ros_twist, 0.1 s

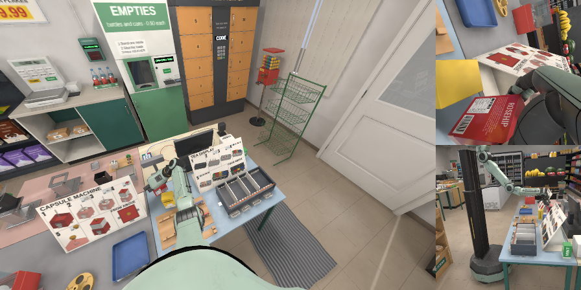R 738 155 134, 53 19 -82, -34 94 0, 83, tips 19 5 149, 31 107 150, 8 107 149, -13 51 68. Base. Head -21 43. Camera 108 -29 975, 68 -26 -68, -35 -94 0

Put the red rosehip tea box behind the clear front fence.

twist: {linear: {x: -0.022, y: -0.087, z: 0.100}, angular: {x: 0.00, y: 0.00, z: -0.57}}
gripper: {position: 0.068}
thumb: {thumb_x: 0.000, thumb_y: 0.000, thumb_z: 0.000}
index: {index_x: 0.000, index_y: 0.000, index_z: 0.000}
middle: {middle_x: 0.000, middle_y: 0.000, middle_z: 0.000}
ring: {ring_x: 0.000, ring_y: 0.000, ring_z: 0.000}
cmd_vel: {linear: {x: 0.000, y: 0.000}, angular: {z: 0.00}}
head: {pan: 0.00, tilt: 0.00}
